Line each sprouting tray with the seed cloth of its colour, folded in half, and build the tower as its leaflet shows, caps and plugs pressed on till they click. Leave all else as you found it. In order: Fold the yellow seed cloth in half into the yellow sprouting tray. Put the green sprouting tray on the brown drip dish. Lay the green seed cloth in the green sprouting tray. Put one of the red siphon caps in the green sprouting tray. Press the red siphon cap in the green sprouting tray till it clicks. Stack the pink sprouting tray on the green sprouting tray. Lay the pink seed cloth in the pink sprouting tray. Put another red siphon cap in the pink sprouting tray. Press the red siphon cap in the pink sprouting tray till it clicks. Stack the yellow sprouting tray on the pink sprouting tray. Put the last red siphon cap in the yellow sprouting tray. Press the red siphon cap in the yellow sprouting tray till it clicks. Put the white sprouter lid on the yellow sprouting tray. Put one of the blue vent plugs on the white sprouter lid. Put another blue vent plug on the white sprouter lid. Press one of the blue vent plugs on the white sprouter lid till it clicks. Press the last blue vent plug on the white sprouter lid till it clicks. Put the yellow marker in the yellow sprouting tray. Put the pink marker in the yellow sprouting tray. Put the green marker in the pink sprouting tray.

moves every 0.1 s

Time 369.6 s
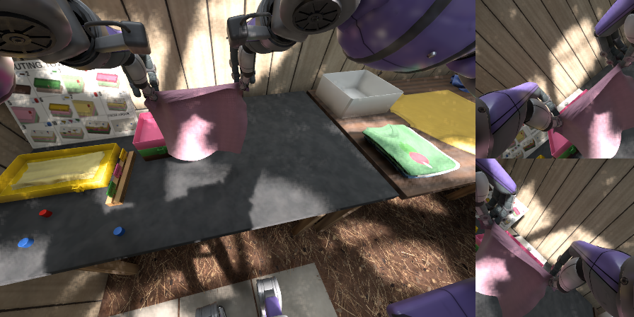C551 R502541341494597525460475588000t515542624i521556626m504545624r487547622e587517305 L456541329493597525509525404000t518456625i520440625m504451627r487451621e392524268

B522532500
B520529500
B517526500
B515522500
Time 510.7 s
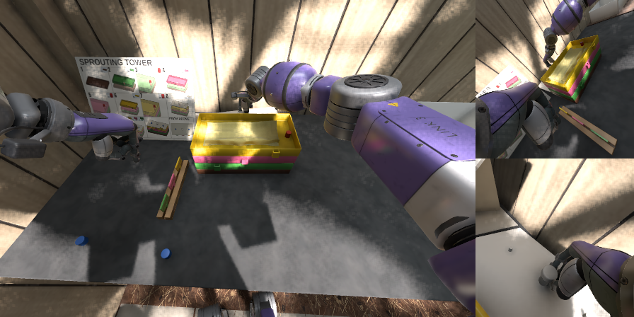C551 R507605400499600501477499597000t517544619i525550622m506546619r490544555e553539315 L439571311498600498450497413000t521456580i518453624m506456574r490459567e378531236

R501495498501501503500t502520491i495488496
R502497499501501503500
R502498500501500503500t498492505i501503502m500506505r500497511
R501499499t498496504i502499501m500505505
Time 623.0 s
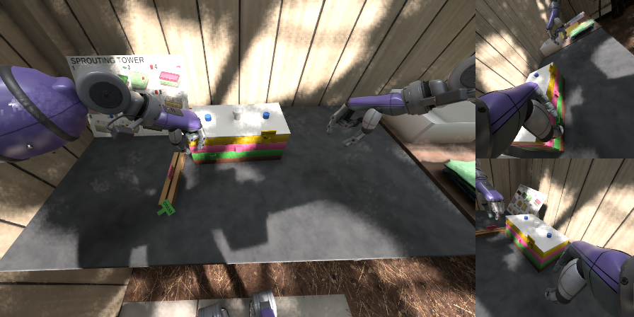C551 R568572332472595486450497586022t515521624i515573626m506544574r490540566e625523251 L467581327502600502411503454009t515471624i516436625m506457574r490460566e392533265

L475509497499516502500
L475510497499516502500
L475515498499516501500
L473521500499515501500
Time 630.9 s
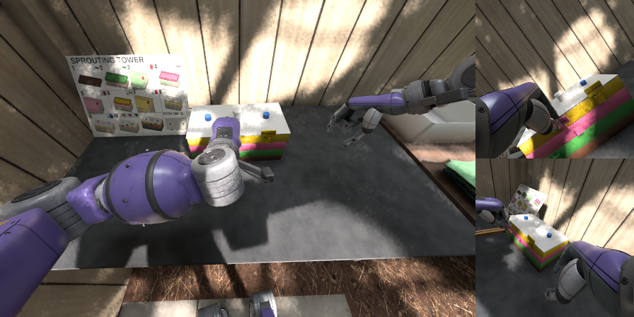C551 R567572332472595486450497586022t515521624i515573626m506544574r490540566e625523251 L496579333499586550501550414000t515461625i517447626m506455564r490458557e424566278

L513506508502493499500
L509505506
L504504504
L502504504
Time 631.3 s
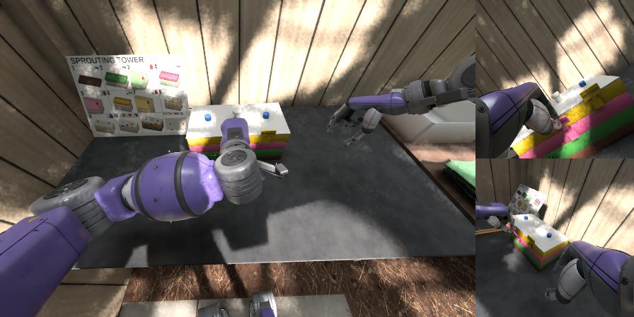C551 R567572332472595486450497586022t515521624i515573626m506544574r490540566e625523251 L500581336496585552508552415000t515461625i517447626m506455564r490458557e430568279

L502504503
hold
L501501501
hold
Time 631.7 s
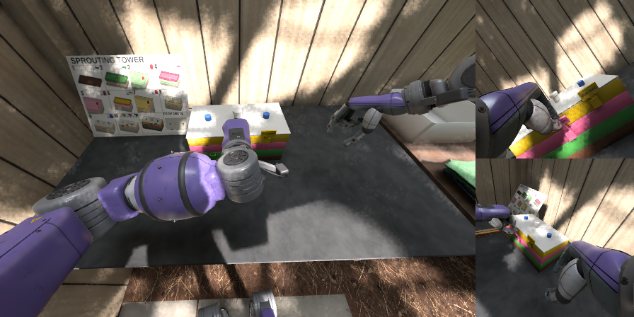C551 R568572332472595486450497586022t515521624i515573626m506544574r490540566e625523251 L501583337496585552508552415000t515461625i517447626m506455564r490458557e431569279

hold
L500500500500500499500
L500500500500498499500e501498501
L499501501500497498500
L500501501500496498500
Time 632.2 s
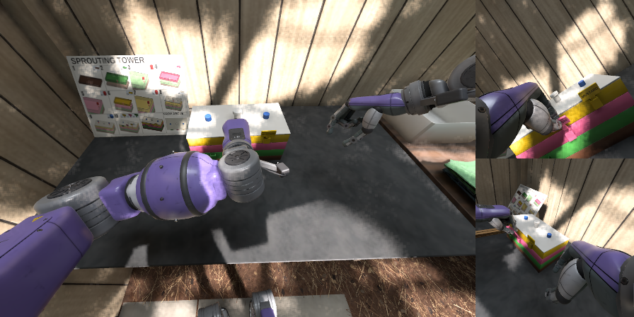C551 R567572332472595486450497586022t515521624i515573626m506544574r490540566e625523251 L501583337496585552511552415000t515461625i517447626m506455564r490458557e431569280

L500502501500496498500
L500501501500496498500
L499502501500496498500
L500502501
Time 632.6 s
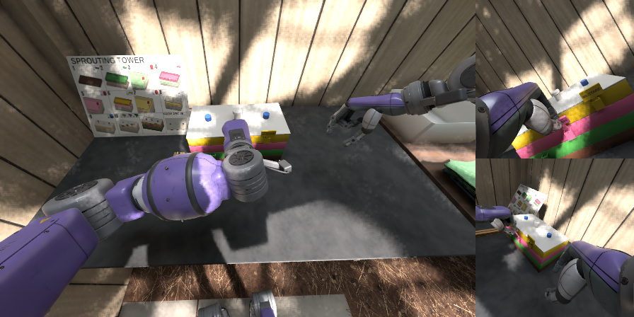C551 R567572332472595486450497586022t515521624i515573626m506544574r490540566e625523251 L501584338496586552517552416000t515461625i517447626m506455564r490458557e433570279

L500501501
L500501501
L500502501t503491498
L500502501501500500500
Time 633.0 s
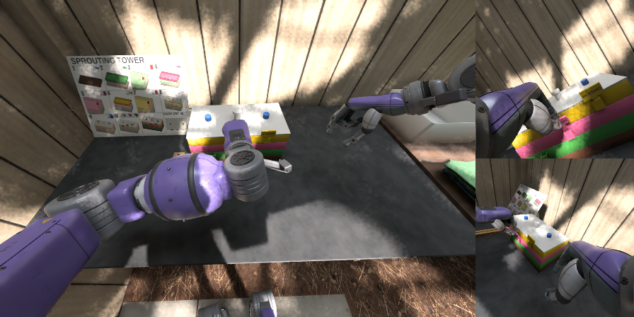C551 R567572332472595486450497586022t515521624i515573626m506544574r490540566e625523251 L501584338496586552518552416000t515461625i517447626m506455564r490458557e434571279

L500502500
L500502500
L500502500
L500502500501500500500
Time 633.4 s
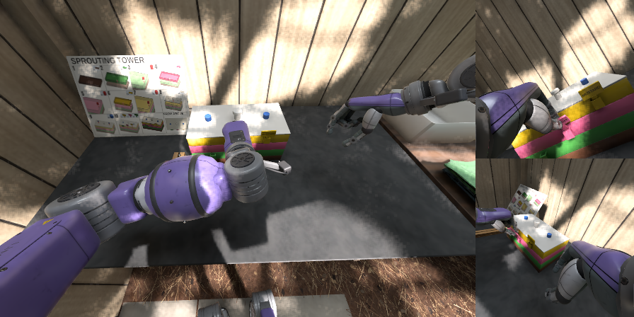C551 R567572332472595486450497586022t515521624i515573626m506544574r490540566e625523251 L501585338496585552518552417000t516461625i517446626m506455564r490458557e433571279

L500502500502500500500
L500502500503500500500
L500501500505500500500
L500501500506500500500
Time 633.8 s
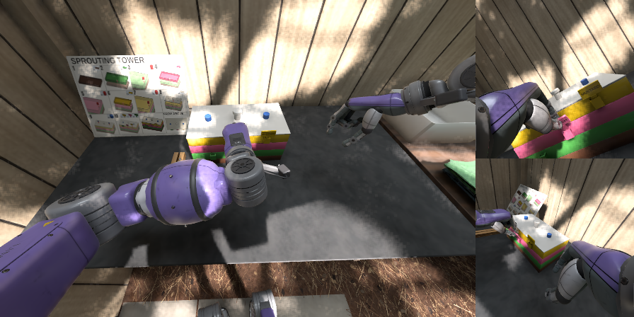C551 R567572332472595486450497586022t515521624i515573626m506544574r490540566e625523251 L501586338496582556518556419000t516461625i517446626m506455564r490458557e433572278

L500500500506500500500
L500500500505500501500
L500501501504500501500
L500501501504500500500e498499501
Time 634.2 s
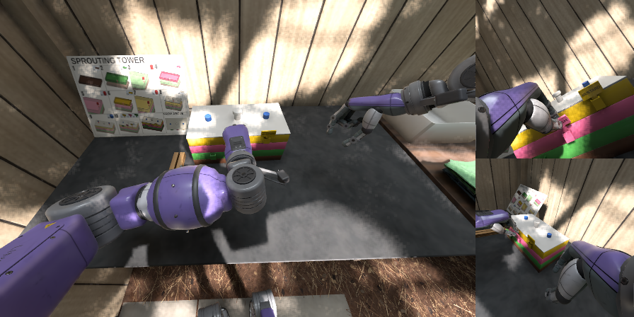C551 R567572332472595486450497586022t515521624i515573626m506544574r490540566e625523251 L501586339495578562517562423000t516461625i517446626m506455564r490458557e433573277

L500501500504500500500
L500500501505500500500
L500501501504500500500
hold
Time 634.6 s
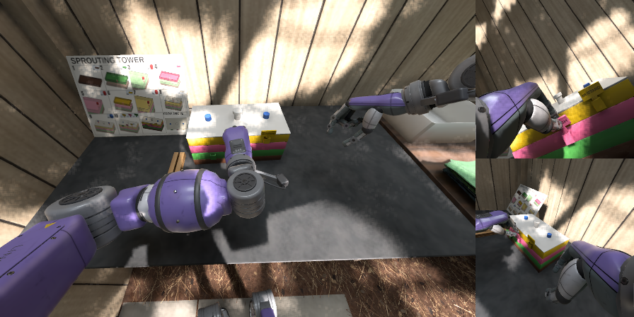C551 R567572332472595486450497586022t515521624i515573626m506544574r490540566e625523251 L501586339495574567517567428000t516461625i517446626m506455564r490458557e432573277

L500500500501500500500
hold
hold
L499500502498500500500
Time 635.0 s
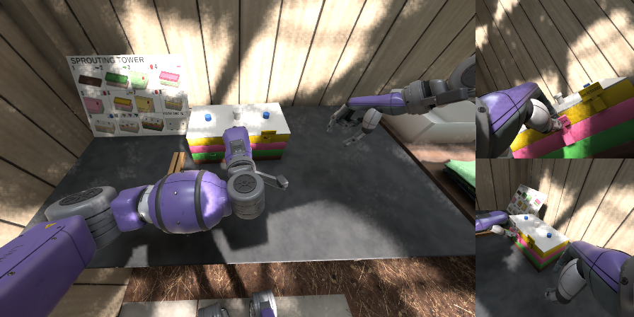C551 R568572332472595486450497586022t515521624i515573626m506544574r490540566e625523251 L501586339495574567517567428000t516461625i517446626m506455564r490458557e432573277

L499500502495500500500
L500500502494500500500
L500500502495500500500t501491497
L500500502497500500500
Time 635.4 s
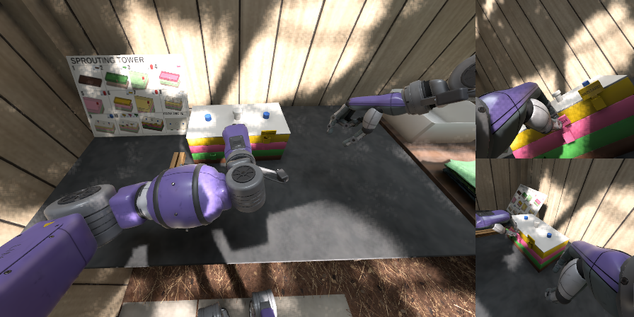C551 R568572332472595486450497586022t515521624i515573626m506544574r490540566e625523251 L500586339495579561517561423000t516460625i517446626m506455564r490458557e432572278

hold
hold
Lt500501500i500498501
hold
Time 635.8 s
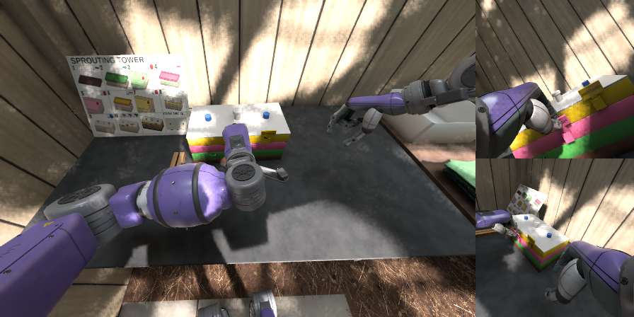C551 R568572332472595486450497586022t515521624i515573626m506544574r490540566e625523251 L501586339495579561517561423000t516461625i517445627m506455564r490458557e433572278

Lt501501500
Lt501501499i501498500
hold
Lt501501499
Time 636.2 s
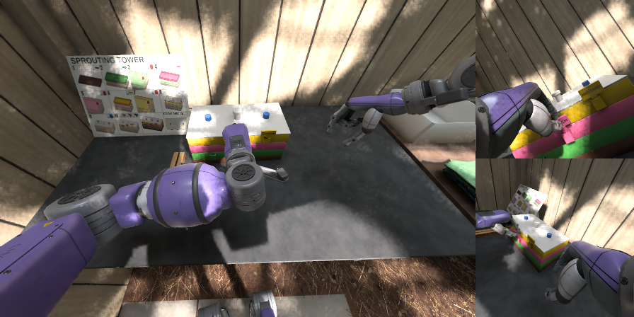C551 R568572332472595486450497586022t515521624i515573626m506544574r490540566e625523251 L501586339495579561517561423000t516462624i518443627m506455564r490458557e433572278

Lt500503500i501498500
hold
Lt499502501
hold
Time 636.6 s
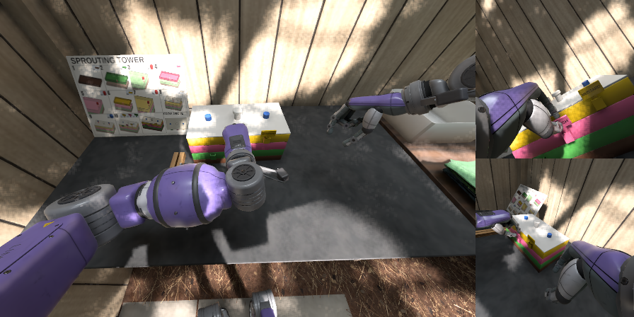C551 R567572332472595486450497586022t515521624i515573626m506544574r490540566e625523251 L501586339495579561517561423001t516465625i519442627m506455564r490458557e433572278

hold
hold
L500498500
L500497500
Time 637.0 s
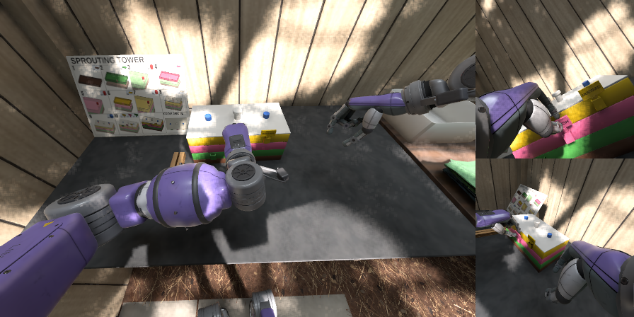C551 R568572332472595486450497586022t515521624i515573626m506544574r490540566e625523251 L500586339495579561517561423002t516465625i519441627m506455564r490458557e433572278

L500496499
L500495499
L500495499i501498500
L500496500
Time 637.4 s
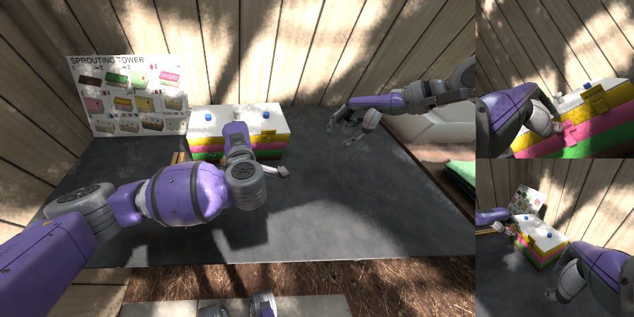C551 R568572332472595486450497586022t515521624i515573626m506544574r490540566e625523251 L501584339495579561517561423002t516465625i519440627m506455564r490458557e433571278

L500498500
Li501498500
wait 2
Li501498500 B499500500
B491500500
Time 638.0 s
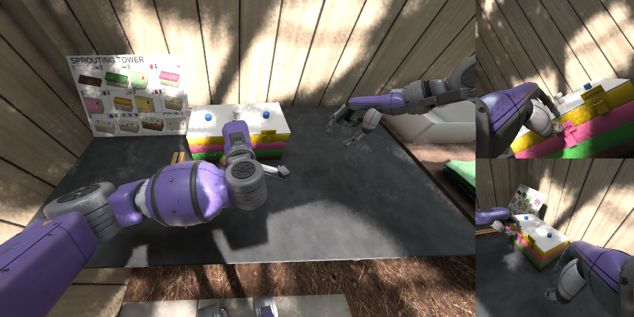C551 R568572332472595486450498586022t515521624i515573626m506544574r490540566e625523251 L501583339495579561517561423004t516465625i521437627m506455564r490458557e433571278

Lt500500499 B476500500
Li500498500 B461500500
Li500499500 B451500500
B451500500
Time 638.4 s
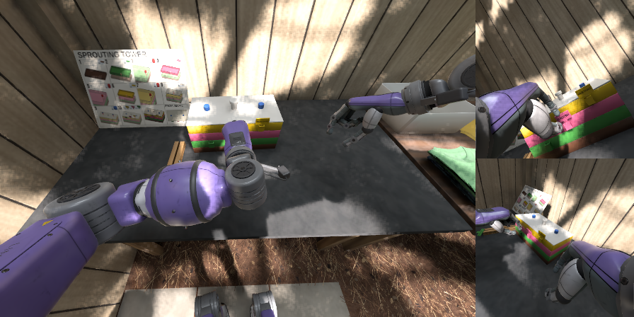C551 R568572332472595486450498586022t515521624i515573626m506544574r490540566e625523251 L501583339495579561517561423004t516465624i521436627m506455564r490458557e433571279

B458500500
B471500500
hold
hold
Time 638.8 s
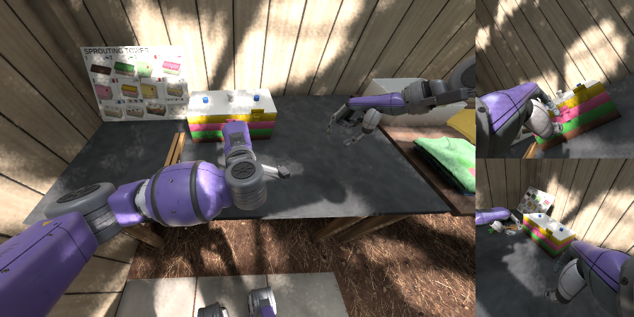C551 R567571332472595487450497586022t515521624i515573626m506544574r490540566e625523252 L500583339495579562517561423005t516465624i521436627m506455564r490458557e432572279

hold
hold
hold
hold
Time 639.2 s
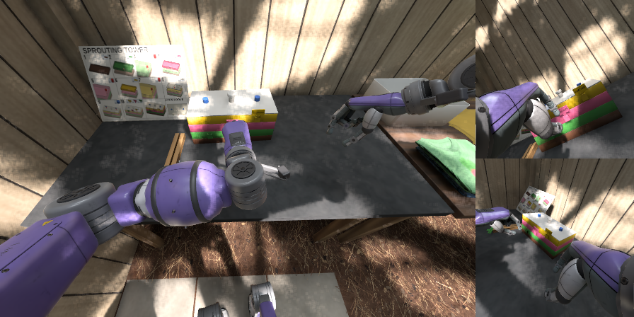C551 R567572332472595486450497586022t515521624i515573626m506544574r490540566e625523251 L501583339495579561517561423005t516465624i521436627m506455564r490458557e433571279

hold
hold
hold
hold
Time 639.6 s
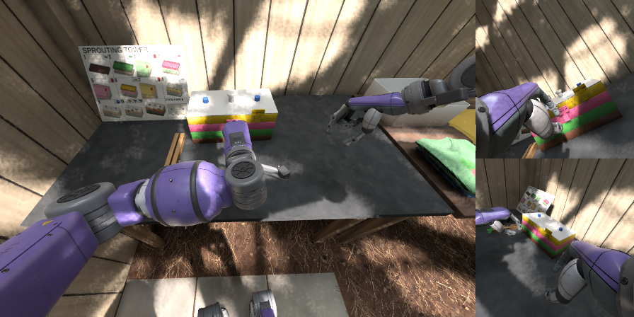C551 R568572332472595486450497586022t515521624i515573626m506544574r490540566e625523251 L501583339495579561517561423005t516465624i521436627m506455564r490458557e433571278

L486501497498501503500t499508500i495498499m500500506r500501505
L473503495495502506500t499513500i494493499
L467504494494503506500t499518500i495487499m500500506r500501506e468491491
L467504494495503506500t500519500i498483499m500500505r500501505e467489491
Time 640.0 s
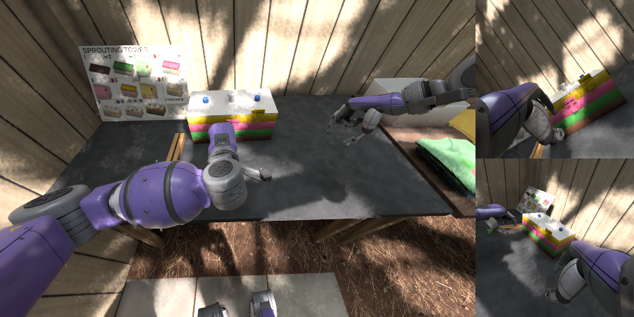C551 R568572332472595486450497586022t515521624i515573626m506544574r490540566e625523251 L491584337492582557511557419019t515476624i516429626m506456570r490459562e424569276

L467504494495503507500t500519500i499482500m500500502
L468504494494503507500i500487500m500501503
L469503494494503506500i500493500
L468504494495502506500e472487486
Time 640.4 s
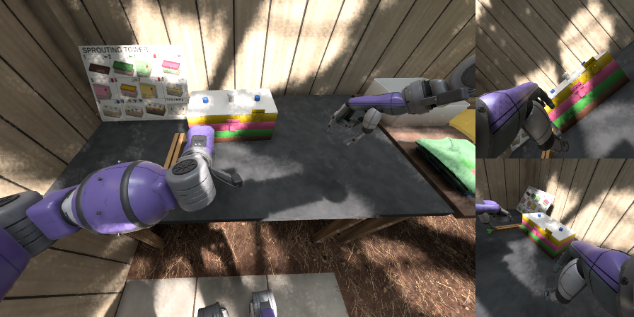C551 R568572332472595486450497586022t515521624i515573626m506544574r490540566e625523251 L475586334485585550501551414046t515495624i515411625m506457574r490460566e410565270

L470506494495502506500
L473508495495503506500
L473510495495502506500
L472510495495502506500
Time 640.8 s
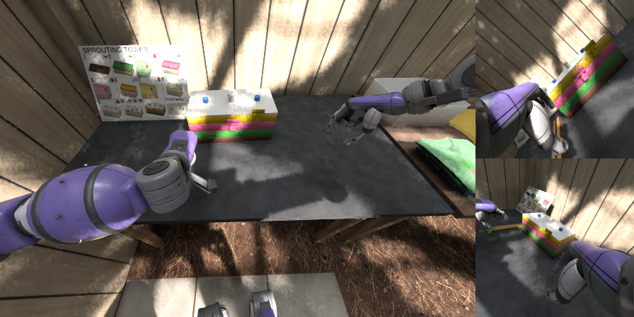C551 R568572332472595486450497586022t515521624i515573626m506544574r490540566e625523251 L463590331479587544494544410047t515495624i515411625m506457574r490460566e400560263

L473510495495502506500e481488484
L474510495496502505500e482487484
L474511495496502505500
L474512495495502505500
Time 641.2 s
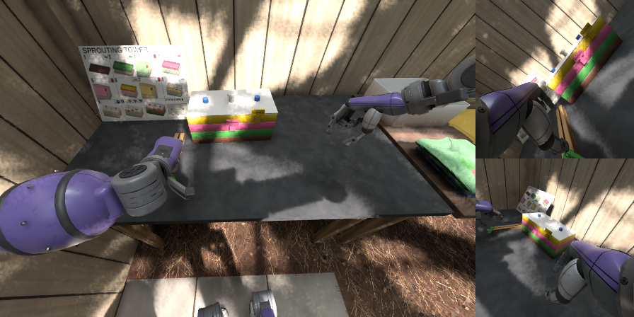C551 R567572332472595486450497586022t515521624i515573626m506544574r490540566e625523251 L451595329473588539488537408047t515495624i515411625m506457574r490460566e392556256

L480515497496502504500
L486518499498502503500
L488520499498501502500
L489520498498501502500
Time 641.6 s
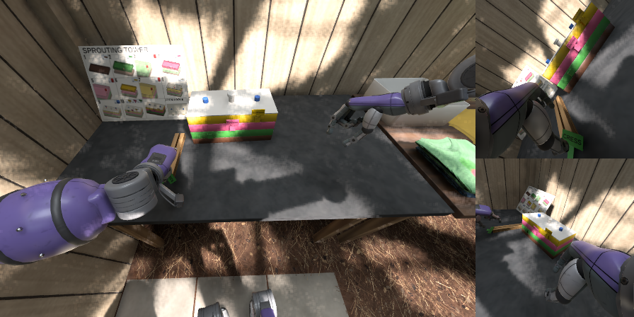C551 R567572332472595486450497586022t515521624i515573626m506544574r490540566e625523251 L444603328470588536484533407047t515495624i515411625m506457574r490460566e389556250

L492517499
L496513500
L499512500
L499511500e501502501
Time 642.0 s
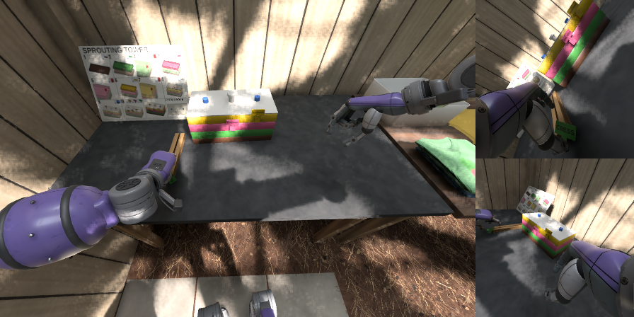C551 R567572332472595486450497586022t515521624i515573626m506544574r490540566e625523251 L442609327470588536483532407047t515495624i515411625m506457574r490460566e389557248

L499507500
hold
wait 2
L500501500
L500502502
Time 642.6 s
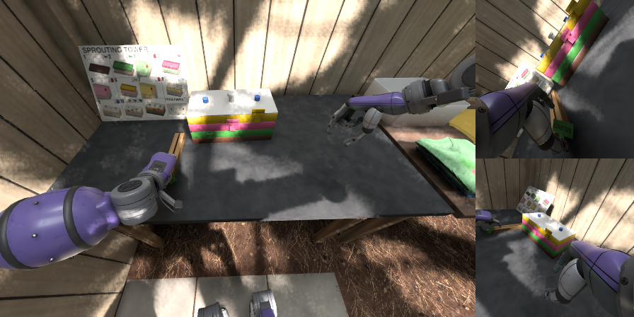C551 R568571332472595486450497586022t515521624i515573626m506544574r490540566e625523251 L442610327470588536483532407047t515495624i515411625m506457574r490460566e389557249

L500503503
L500504503
L500503503
L500501503
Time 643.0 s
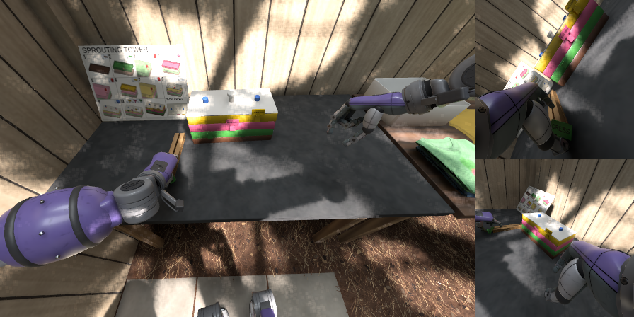C551 R568572332472595486450497586022t515521624i515573626m506544574r490540566e625523251 L442611329470588536483532407047t515495624i515411625m506457574r490460566e390558249

L500500503
L500500503
L499500503
L499500503
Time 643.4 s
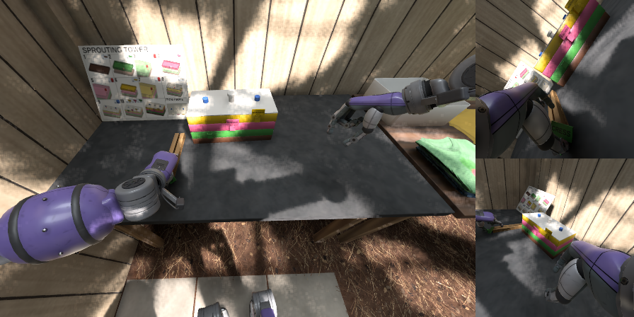C551 R568572332472595486450497586022t515521624i515573626m506544574r490540566e625523251 L442611330470588536483532407047t515496624i515411625m506457574r490460566e390558250

L500500503
L501500503
L500500504
L500500504
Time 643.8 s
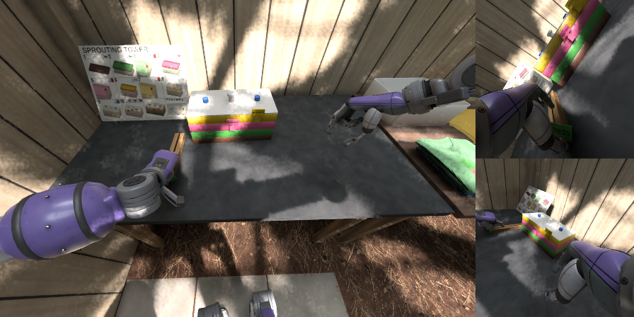C551 R568572332472595486450497586022t515521624i515573626m506544574r490540566e625523251 L442611331470588536483532407047t515496624i515411625m506457574r490460566e390558251

L500500503
L500500503
L499500503
hold
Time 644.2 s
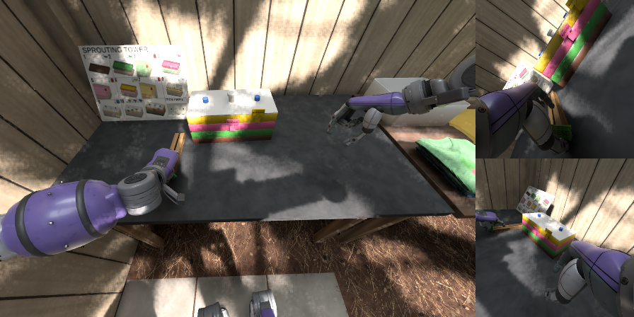C551 R568572332472595486450497586022t515521624i515573626m506544574r490540566e625523251 L442611333470588536483532407047t515496624i515411625m506457574r490460566e391558251

hold
hold
L500499499
L500499498
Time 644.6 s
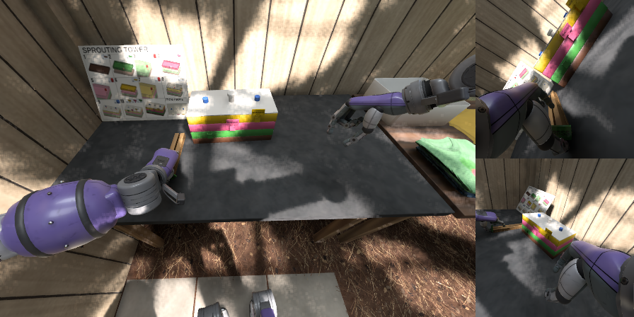C551 R568572332472595486450497586022t515521624i515573626m506544574r490540566e625523251 L442611333470588536483532407047t515496624i515411625m506457574r490460566e391558251

hold
L500500498
L500499496
L501497495500499501500
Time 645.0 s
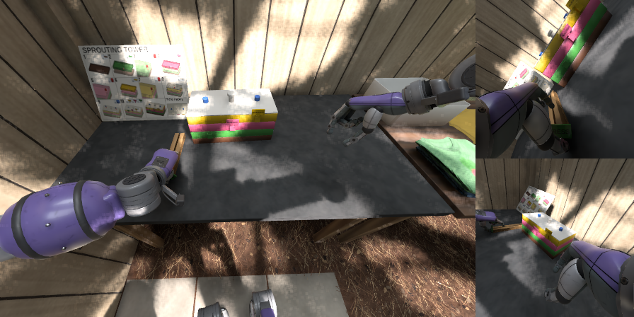C551 R568572332472595486450497586022t515521624i515573626m506544574r490540566e625523251 L442611332470588536483532407047t515496624i515411625m506457574r490460566e390558250

L502495496498498503500
L504495497496497505500
L504495498495496506500
L503495498495495506500
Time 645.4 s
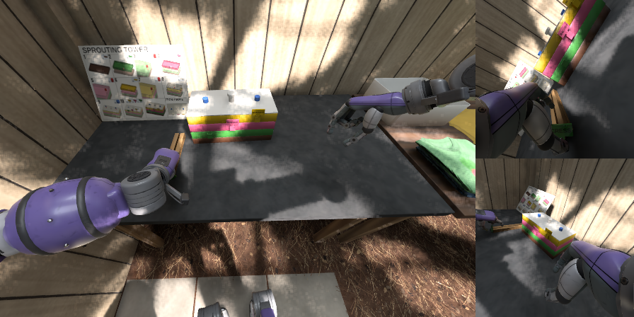C551 R568572332472595486450497586022t515521624i515573626m506544574r490540566e625523251 L443609330463588530485527405047t515496624i515411625m506457574r490460566e392558254

L503496498495495507500
L504497499495495508500e513499519
L504498500494495508500
L504499500494495508500
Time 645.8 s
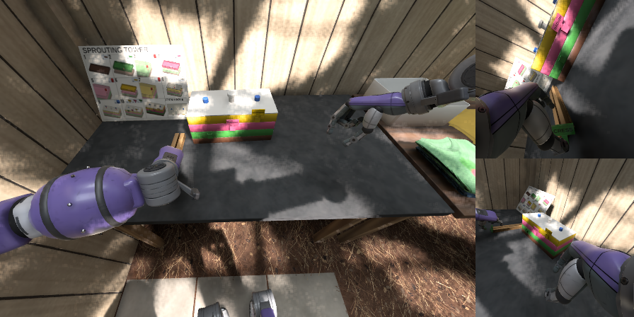C551 R568572332472595486450497586022t515521624i515573626m506544574r490540566e625523251 L444607329451585520490518402047t515496624i515411625m506457574r490460566e397558262

L504499500494494508500
L504499500494494508500
L504499500494495508500
L504499500494495508500
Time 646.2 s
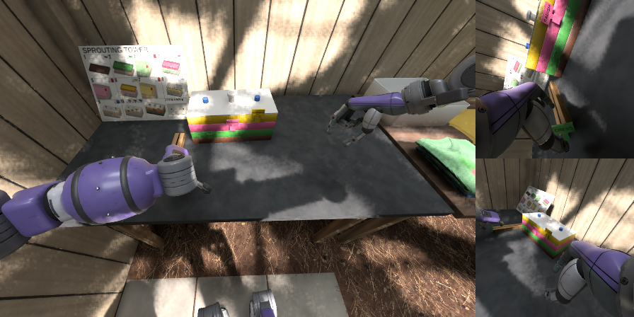C551 R567572332472595486450497586022t515521624i515573626m506544574r490540566e625523251 L445607329440580509497508400047t515496624i515411625m506457574r490460566e404560269

L503500500494494508500
L502501500494494509500
L502502500493494510500
L501503500493494509500
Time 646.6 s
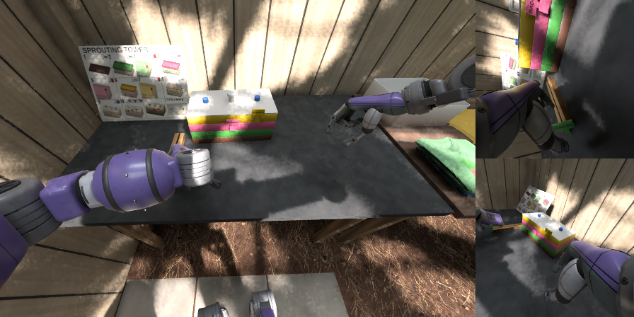C551 R567572332472595486450497586022t515521624i515573626m506544574r490540566e625523251 L445607328430571495505499400047t515496624i515411625m506457574r490460566e412561275

L501502500496496505500
hold
hold
L499500500t500496500i500503500
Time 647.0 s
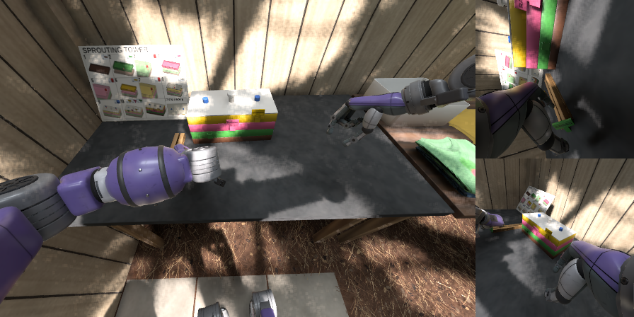C551 R568572332472595486450497586022t515521624i515573626m506544574r490540566e625523251 L446607328427568490509495401047t515496624i515411625m506457574r490460566e415561277

Lt500490500i500509500
Lt500487500i500512500
Lt501488500i500512500
Lt501490500i500512500
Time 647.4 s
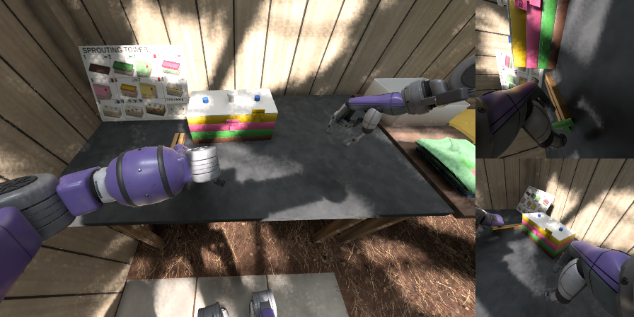C551 R568572332472595486450497586022t515521624i515573626m506544574r490540566e625523251 L445607328427568490509495400029t515484624i515422625m506457574r490460566e415561276

Lt500491500i500512500
Lt500492500i500505500
Lt500496500i500505500
Lt500497500
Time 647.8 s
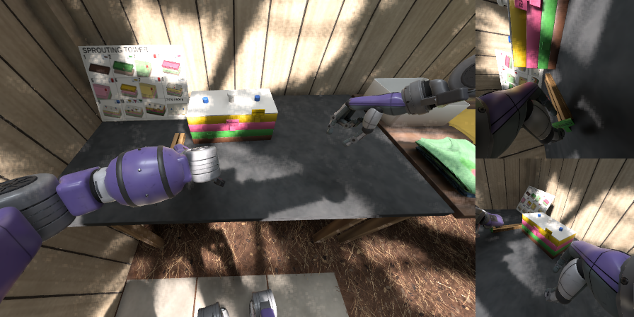C551 R568572332472595486450497586022t515521624i515573626m506544574r490540566e625523251 L445607328427568490509496400015t515474624i515432625m506457574r490460566e415561276

Lt500500499
Lt500495499i500506499m500500499r500500499
Lt499500500i500501500m500500501r500500501
Lt500496500i500505499m500500499r500500499
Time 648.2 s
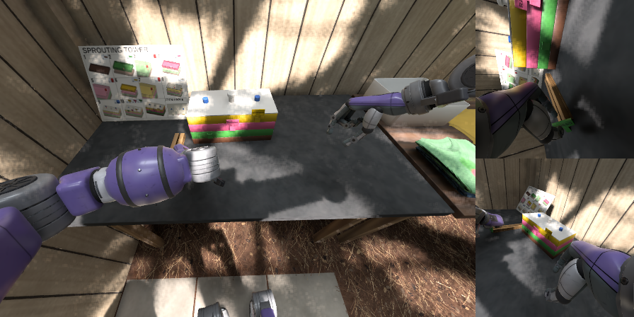C551 R568572332472595486450497586022t515521624i515573626m506544574r490540566e625523251 L445607328427568490509496400009t515471624i515437625m506457574r490460565e415561276

Lt500501501i500498500m500500501r500500501
Lt500500501
L499501500t500501500
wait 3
L499501500
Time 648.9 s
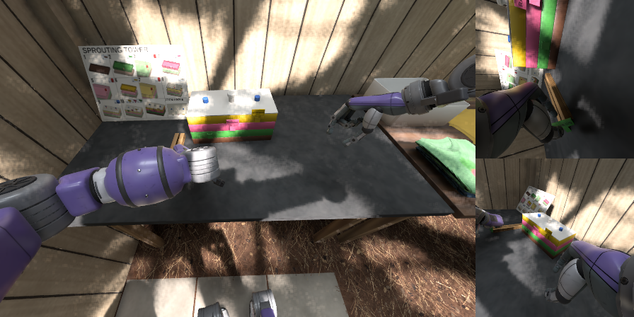C551 R568572332472595486450497586022t515521624i515573626m506544574r490540566e625523251 L445607328427568490509496400011t515472624i515435625m507457574r490460566e415561276

hold
L498501500
L497502500
L497503500
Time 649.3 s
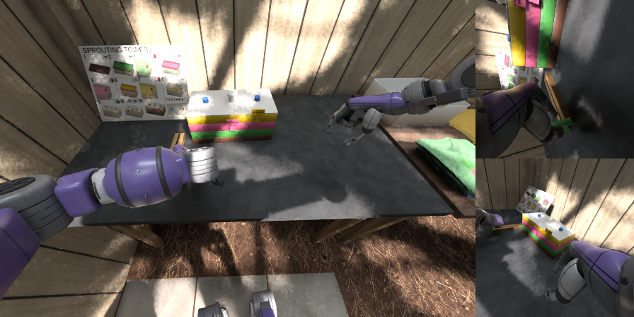C551 R568572332472595486450497586022t515521624i515573626m506544574r490540566e625523251 L444608328427568490509495401011t515472624i515435625m507457574r490460566e414561276

L497502500
L497502500
L497502500
L497503500e498497500
